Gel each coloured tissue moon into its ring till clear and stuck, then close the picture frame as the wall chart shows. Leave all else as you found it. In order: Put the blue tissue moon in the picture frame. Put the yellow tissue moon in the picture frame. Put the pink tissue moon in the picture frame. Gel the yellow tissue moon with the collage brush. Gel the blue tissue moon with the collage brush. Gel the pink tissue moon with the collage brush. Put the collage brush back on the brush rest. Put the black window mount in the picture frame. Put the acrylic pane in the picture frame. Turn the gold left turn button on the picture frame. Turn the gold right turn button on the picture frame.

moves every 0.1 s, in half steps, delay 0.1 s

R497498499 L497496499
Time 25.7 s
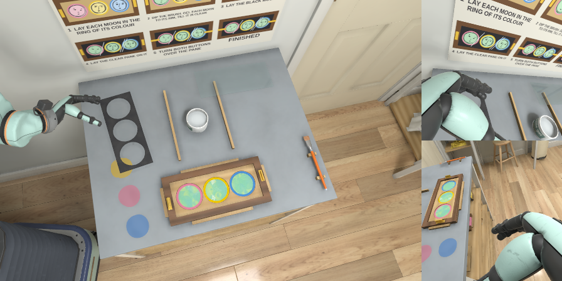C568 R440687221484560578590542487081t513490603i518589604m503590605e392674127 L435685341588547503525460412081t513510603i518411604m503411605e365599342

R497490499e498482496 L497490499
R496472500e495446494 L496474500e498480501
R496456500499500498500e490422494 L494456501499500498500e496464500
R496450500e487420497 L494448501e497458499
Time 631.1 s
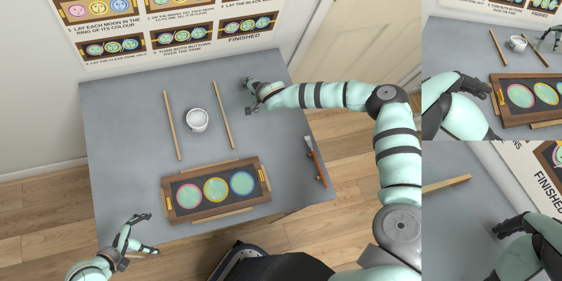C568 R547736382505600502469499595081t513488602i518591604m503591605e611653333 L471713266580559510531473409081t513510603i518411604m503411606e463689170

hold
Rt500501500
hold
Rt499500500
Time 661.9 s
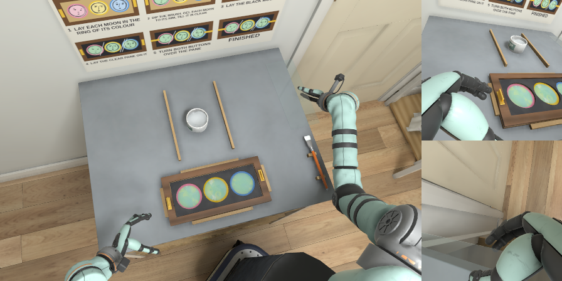C568 R596740393429537560555582515039t513514604i518565605m504565605e610713288 L471713266581559510531473409081t513510603i518411604m503411606e463689170

Rt500505500i500495500m500495500
Rt500505500
Rt500504500i500496500m500495500
Rt500504500i500496500m500495500
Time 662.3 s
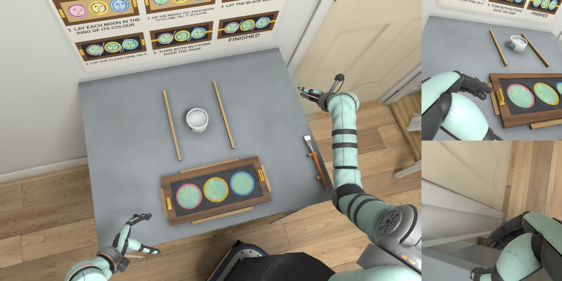C568 R596740393429537560555582515029t513519604i518560605m504560605e610713288 L471713266581559510531473409081t513510603i518411604m503411606e463689170

Rt500504500i500496500m500495500
Rt500504500i500496500m500495500
Rt500504500i500496500m500495500
Rt500504500i500496500m500495500
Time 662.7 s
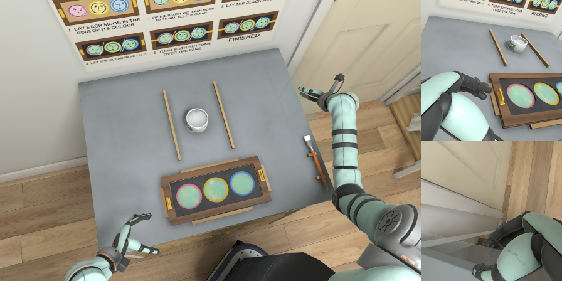C568 R596740393429537560555582515019t513523605i518556605m504554605e610713288 L471713266581559510531473409081t513510603i518411604m503411606e463689170

Rt500504500i500496500m500495500
Rt500504500i500496500m500495500
Rt500504500i500496500m500495500
Rt500505500i500496500m500495500
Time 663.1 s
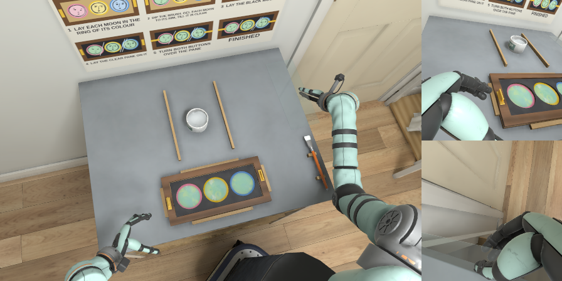C568 R596740393429537560555582515010t513527605i518551605m504548605e610713288 L471713266581559510531473409081t513510603i518411604m503411606e463689170

Rt500505500i500495500m500495500
Rt499505500i500495500m500496500
Rt500504499i500498499m500499499
Rt501511496i499493497m500498498
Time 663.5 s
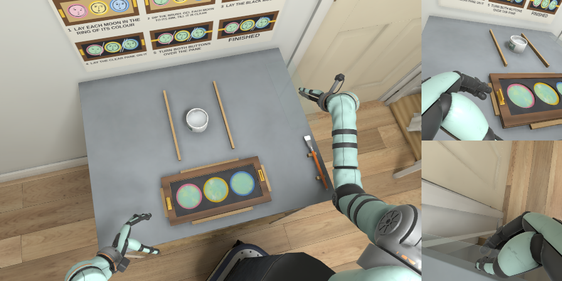C568 R596740393429537560555582515002t513531605i518548606m504543605e610713288 L471713266580559510531473409081t513510603i518411604m503411606e463689170

Rt502518492i499489495m500496497
Rt501519491i499488494
Rt501518492i499486494m500495498
R502498499
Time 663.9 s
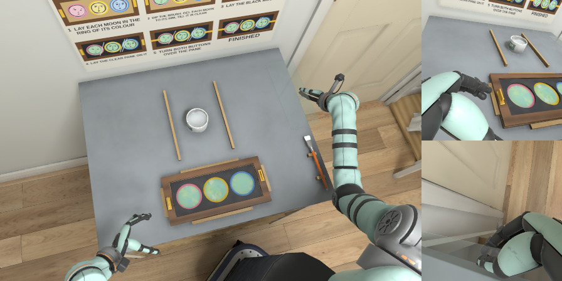C568 R596740393429537560555582515000t514534604i517548605m503542604e610713288 L471713266581558510531473409081t513510603i518411604m503411606e463689170

Rt500517493
hold
hold
hold
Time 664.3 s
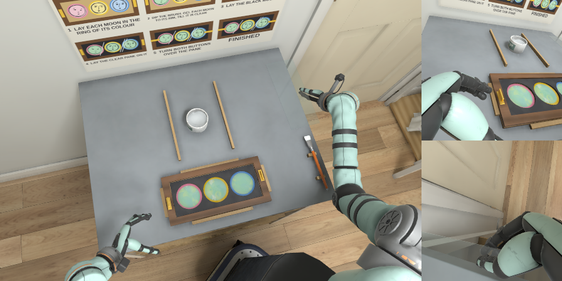C568 R596740393429537560555582515000t514533604i517547605m503541604e610713288 L471713266581559510531473409081t513510603i518411604m503411606e463689170

hold
hold
hold
hold
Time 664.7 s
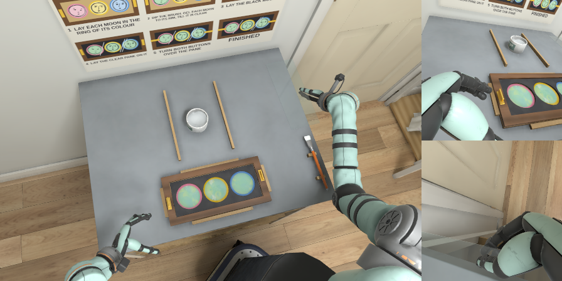C568 R596740393429537560555582515000t514533604i517547605m503541604e610713288 L471713266581559510531473409081t513510603i518411604m503411606e463689170

hold
hold
hold
hold
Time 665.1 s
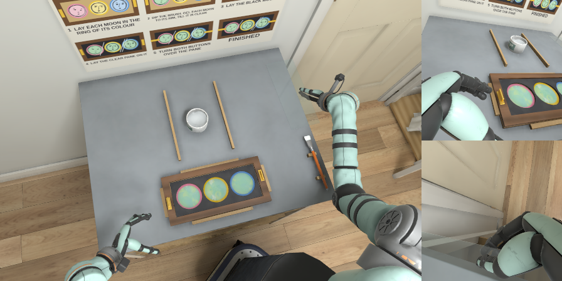C568 R596740393429537560555582515000t514533604i517547605m503541604e610713288 L471713266581559510531473409081t513510603i518411604m503411606e463689170

Rt499518493
hold
hold
hold
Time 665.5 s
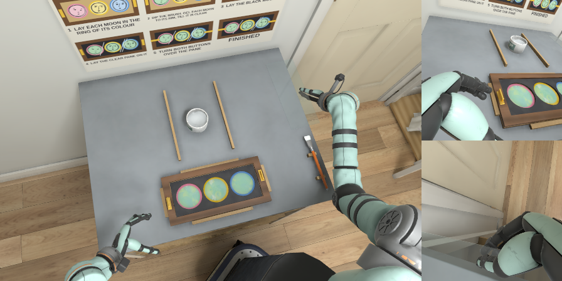C568 R596740393429537560555582515000t514533604i517547605m503541604e610713288 L471713266581559510531473409081t513510603i518411604m503411606e463689170

hold
hold
hold
hold
